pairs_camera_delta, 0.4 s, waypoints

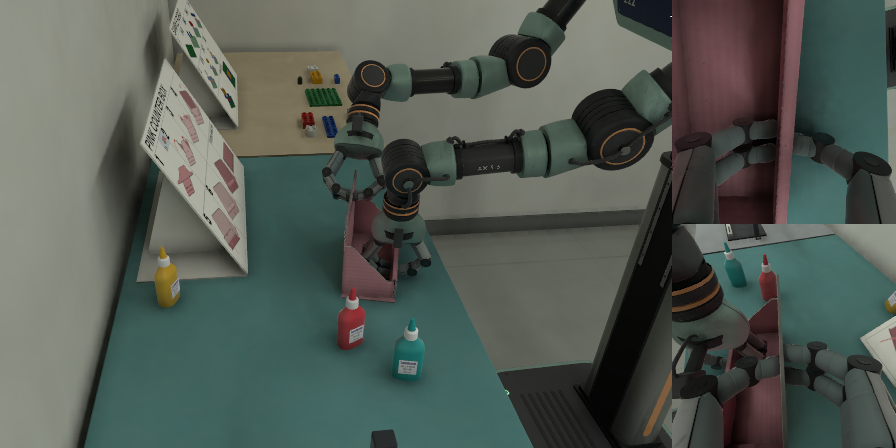R 25 -42 1095, -15 94 -31, -99 -13 8, 0, tips 0 -9 129, 12 5 130, -12 5 130. L 105 90 1124, -1 76 65, 99 8 -8, 6, tips 0 11 127, 12 -12 130, -12 -13 128. Base. Camera 1525, 3 -85 -53

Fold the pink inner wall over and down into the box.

R: position x=+2 y=+6 z=+4 rotation rx=+0.2 ry=+0.0 rz=-1.0 thumb thumb_x=+0 thumb_y=+14 thumb_z=-8 index index_x=+0 index_y=-14 index_z=-9 middle middle_x=+0 middle_y=-15 middle_z=-11 | L: position x=+0 y=-1 z=+0 rotation rx=+0.4 ry=-1.6 rz=+2.6 grip=-6 thumb thumb_x=+0 thumb_y=-16 thumb_z=-10 index index_x=+0 index_y=+13 index_z=-7 middle middle_x=+0 middle_y=+10 middle_z=-4 | base forward=+0 left=+0 turn_left=+0.0
